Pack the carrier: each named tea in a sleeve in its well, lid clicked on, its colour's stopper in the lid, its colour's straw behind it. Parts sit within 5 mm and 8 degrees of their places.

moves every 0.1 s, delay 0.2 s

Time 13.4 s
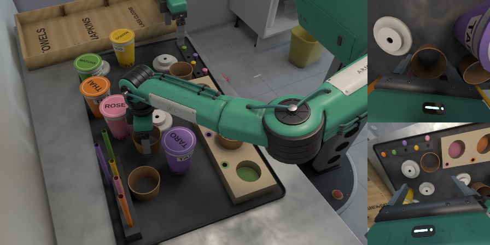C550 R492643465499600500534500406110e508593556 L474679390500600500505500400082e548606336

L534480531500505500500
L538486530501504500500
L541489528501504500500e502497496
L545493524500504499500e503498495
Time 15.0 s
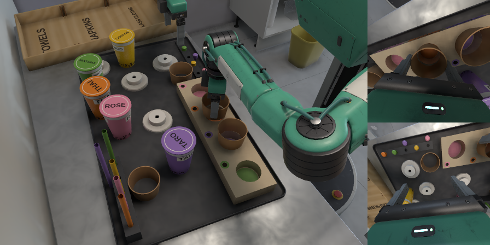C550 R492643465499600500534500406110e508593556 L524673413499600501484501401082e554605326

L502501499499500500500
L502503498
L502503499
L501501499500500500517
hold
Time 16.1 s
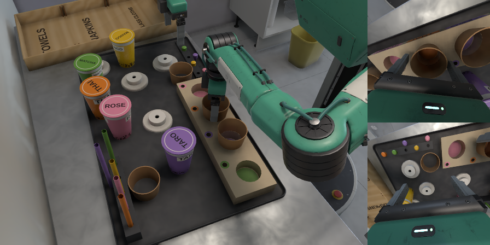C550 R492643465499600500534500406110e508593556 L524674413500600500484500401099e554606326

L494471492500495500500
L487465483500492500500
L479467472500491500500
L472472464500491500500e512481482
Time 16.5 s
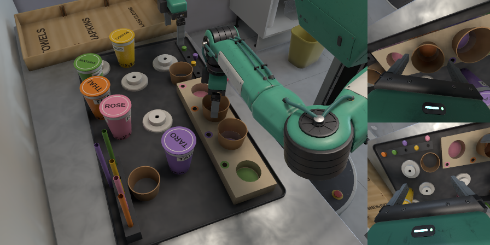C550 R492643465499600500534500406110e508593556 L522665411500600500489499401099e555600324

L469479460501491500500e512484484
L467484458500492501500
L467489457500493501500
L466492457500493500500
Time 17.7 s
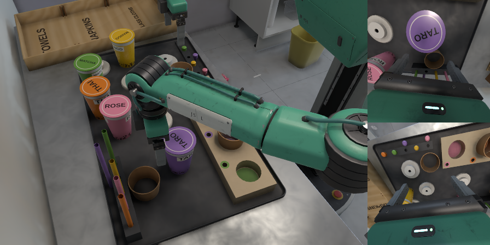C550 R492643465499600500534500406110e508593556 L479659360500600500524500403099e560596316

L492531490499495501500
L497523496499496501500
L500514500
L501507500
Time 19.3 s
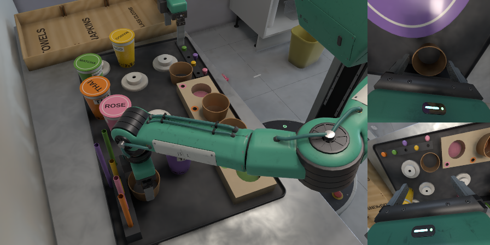C550 R492643465499600500534500406110e508593556 L472683354500600500534500406093e557607322

hold
L501499500500500500497
hold
L501499500500500500497
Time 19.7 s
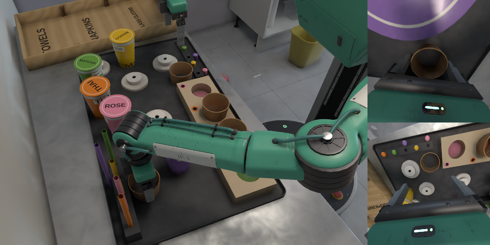C550 R492643465499600500534500406110e508593556 L472684354500600500534500406087e557608322

hold
hold
hold
hold
hold
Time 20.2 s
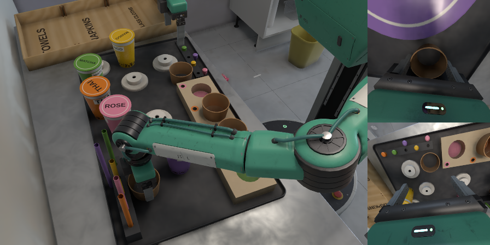C550 R492643465499600500534500406110e508593556 L472684354500600500534500406084e557608322

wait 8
L502491500
L502480500
L504464498500502500500
L509453495501505500500e505478488
L518451489501507500500e513474480
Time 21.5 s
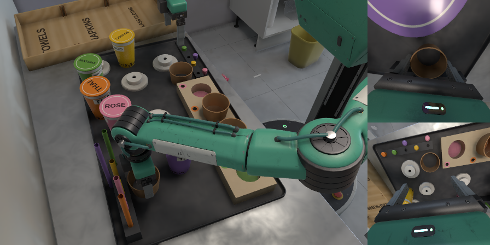C550 R492643465499600500534500406110e508593556 L473676354500600500533500406084e558604320

L528456484500507500500
L538465481500507500500
L546474481500508500500
L552487484501508499500
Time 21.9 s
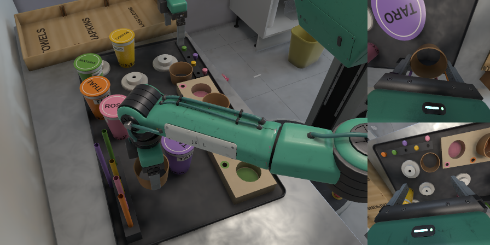C550 R492643465499600500534500406110e508593556 L483658348499600500523500403084e568594308

L555495488501508499500
L556502496500508499500e541498476
L555507503500507500500
L554512512500507500500
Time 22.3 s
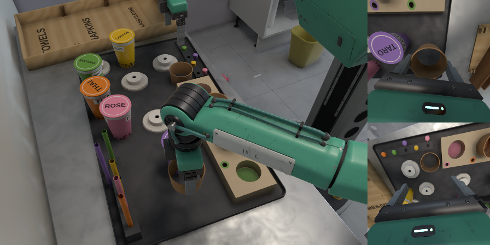C550 R492643464499600500534500406110e508593556 L506655342499600500511500401084e586593296

L552517518500507499500
L548520524500507499500
L544521527500508499500e513508496
L538521528501508499500e506507499
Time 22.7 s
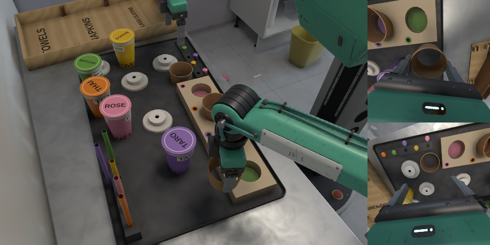C550 R493643464499600500534500406110e508593556 L528661349499600500501500400084e599596290

L531519526501508500500
L521517519500507500500
L512513512500506500500
L505509506
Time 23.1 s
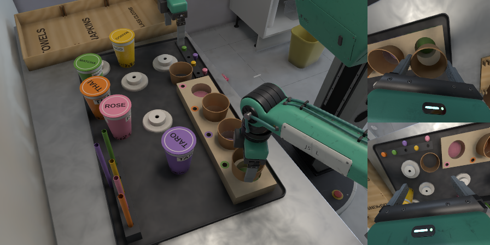C550 R492643464499600500534500406110e508593556 L540669358500600501490501400084e601598289

L502506502
L501503500500501500500
hold
hold
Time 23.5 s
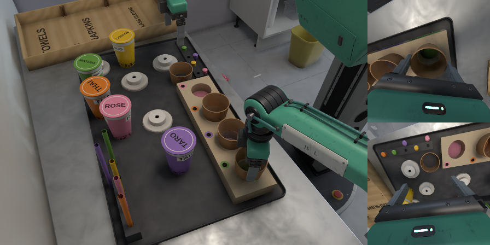C550 R492643464499600500534500406110e508593556 L542673361500600501486501401084e601601290

hold
L501501499
L502502499499500499500
L502502500
L501501501500500500515
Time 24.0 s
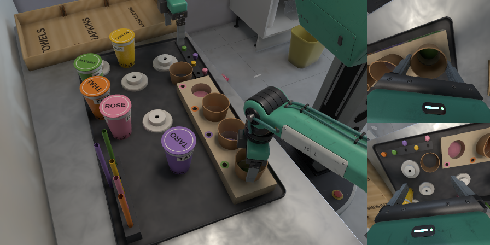C550 R492643464499600500534500406110e508593556 L542674360500600500485500401084e601601290

hold
hold
hold
hold
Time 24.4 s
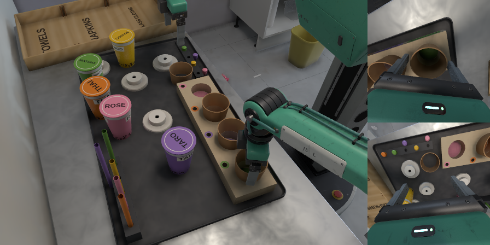C550 R492643464499600500534500406110e508593556 L542674360500600500485500401099e600601290

hold
R501499500500498500500 L501491500
R501500500500494500500 L501481500
R502501500500489500500 L500467500
R503503501500486500489 L500455500500499500500
R503505501500484500500 L501448500500498500500e500475498
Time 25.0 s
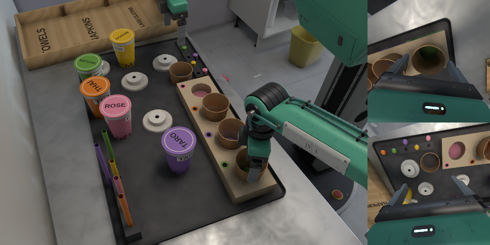C550 R493643464500600500542500409110e508593556 L542667360500600500485500401099e601598290

R504508500500482500500e499500498 L501446498500497500500
R505511499500482500500e499502498 L500446493500496500500
R505513499500482500500 L500447486500494500500
R506517500500482500500 L500451478500493500500
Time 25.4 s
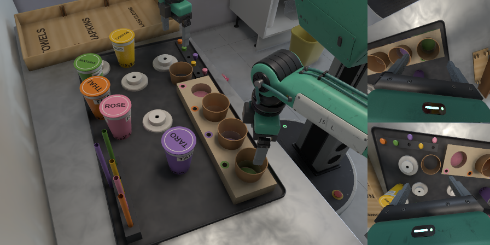C550 R494647464500600500563500423099e508594556 L542644359500600500489500401099e603587288

R506519500500483500500 L500455472500494500500
R506521500500483500500 L500460465500494499500
R505524500500482500500 L500464460500493500500
R504527500500482500500 L499470456500493500500
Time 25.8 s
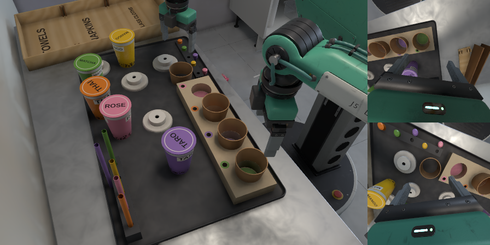C550 R496655464500600500581500442099e508597556 L542625347500600500499500400099e611581286

R504528500500483500500 L499474453500493500500
R503527500499485500500 L499479450500493500500
R502524500499487500500 L499483449499492500500e518496498
R502519501500490500500 L499486449499492500500
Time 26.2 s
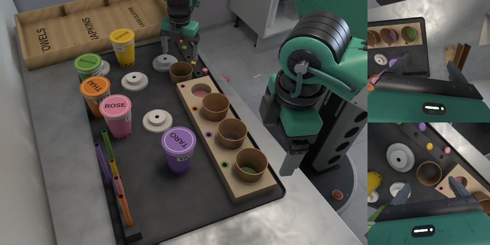C550 R497667464500600500593500464099e509602555 L540614327500600501510501400099e621579285

R502514501500493501500 L499489449499492500500
R501508500500496501500 L499493453499491500500
R500505500 L500496460499491500500
L500498473499492500500
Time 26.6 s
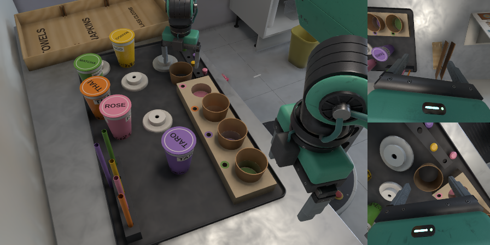C550 R497674464500600500597500475099e509605555 L539609305500600501522501402099e626579284

R501500501 L500499484499494501500
L500499493500496501500
L501498498500497500500
hold
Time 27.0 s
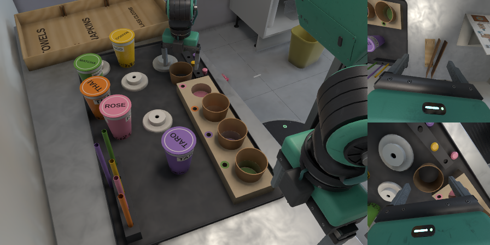C550 R497674464500600500597500476099e509605555 L539609296499600501531501405099e627579284

hold
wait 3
R500500501 L500499502
hold
L501499502
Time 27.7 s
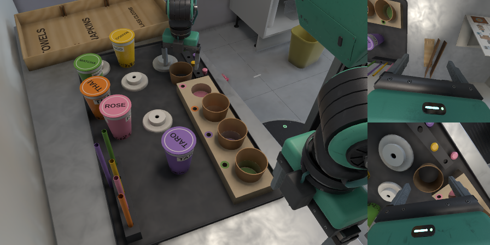C550 R497674464500600500597500475099e509605555 L539608296500600500532500405099e627579284

R501499501
hold
R501500501
R501507501
R501514500499500500497
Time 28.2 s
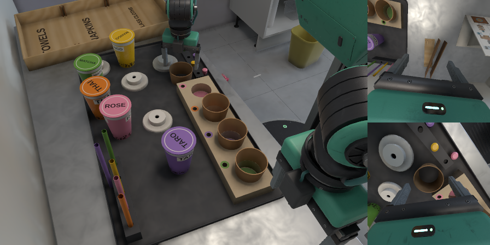C550 R497675464500600500597500475099e509605555 L539608297500600500532500405099e627579284

R501518500e499504496
R500518501e499504496
R501513501500500500497
R501507501
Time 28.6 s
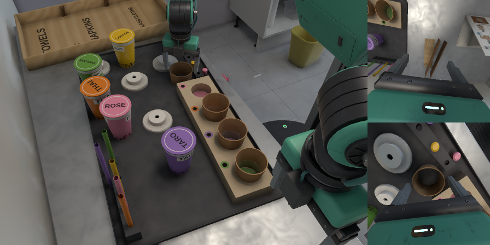C550 R497681464500600499597500475096e509607554 L539608297500600500532500405099e627579284

R500502500500500500497
hold
R501499501500500500497
hold
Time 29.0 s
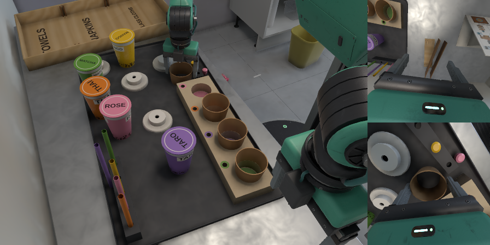C550 R497684464500600499597500475090e509608553 L539608297500600500532500405099e627579284

R501499501500500500497
hold
R500499500500500500497
hold
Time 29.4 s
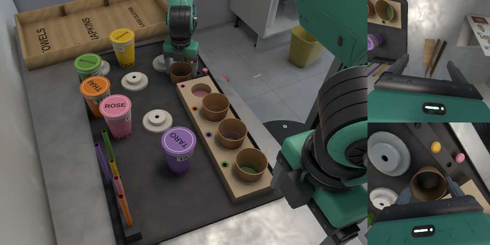C550 R497684464500600500597500475084e509608554 L539608297500600500532500405099e627579284

hold
hold
hold
R501493501
R501485501
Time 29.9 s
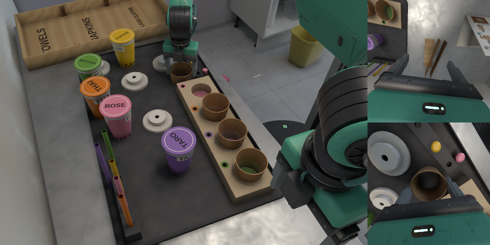C550 R497684464500600500597500475081e509608553 L539608297500600500532500405099e627579284

R502474498500503500500
R506468493500505500500
R514470482500508501500
R522477471500510500500
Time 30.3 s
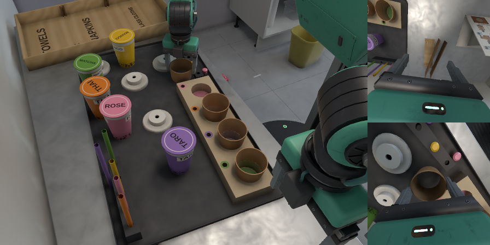C550 R498676463500600500596500473081e508604554 L539608297500600500532500405099e627579284

R526485464500510500500
R527493462500510500500
R525501466500510500500
R521507474500509500500
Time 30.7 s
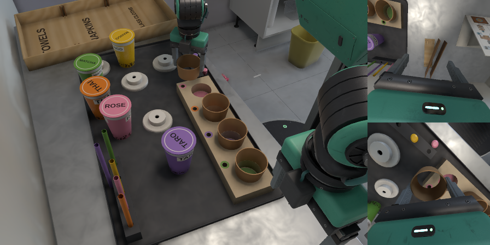C550 R506667450499600500592500460081e501606540 L539609296500600500532500405099e627579284

R513509485500507500500
R506509494499505500500
R502508499499503500500
R501506500
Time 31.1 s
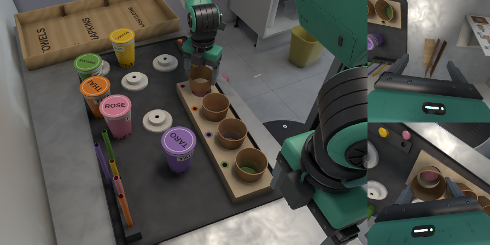C550 R513670440499600500586501449081e499610531 L539609296500600500532500405099e627579284

hold
hold
hold
hold
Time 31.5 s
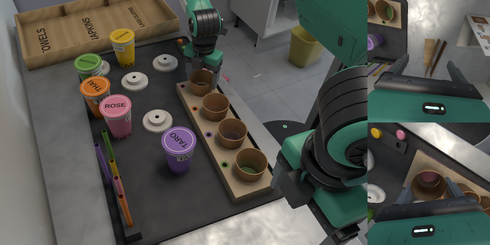C550 R514673439499600500585500447081e499611530 L539609296500600500532500405099e627579284

R500501502
R500503502
hold
R501501501501500500518
hold
